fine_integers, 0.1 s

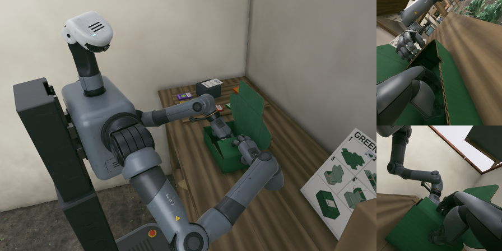R 493 -186 910, 23 68 -69, 15 68 72, 52, tips 17 12 124, 27 81 125, 6 81 125, -16 81 121. L 523 -54 841, 20 -5 -98, 2 100 -5, 40, tips 17 -18 123, 26 -75 125, 6 -74 124, -15 -75 121. Base. Camera -69 -776 1613, 41 71 -57, 84 -53 -6
49251,-18570,91030,3386,27365,11486,5222,1673,1234,12384,2666,8098,12466,560,8114,12451,-1566,8129,12132,52287,-5421,84060,287,29400,-703,3955,1675,-1847,12318,2607,-7479,12464,560,-7425,12446,-1511,-7517,12096,0,0,0

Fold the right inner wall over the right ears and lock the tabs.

49726,-18125,90345,3083,27788,8488,5204,1632,1266,12329,2623,8046,12468,560,8145,12516,-1582,8111,12130,52293,-5528,83247,298,29483,-919,2440,1973,-2434,12262,2641,-7479,12462,560,-7360,12442,-1548,-7517,12093,0,0,0
